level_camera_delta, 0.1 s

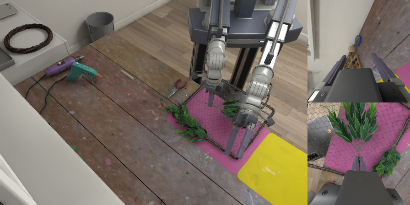R 264 883 743, 8 100 -5, -43 -1 -90, 2. L 269 754 414, -41 45 -79, -16 82 55, 80. Camera 959, 0 76 65, 100 0 0

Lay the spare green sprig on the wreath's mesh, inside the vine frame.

R508501514501491500499 L500500500
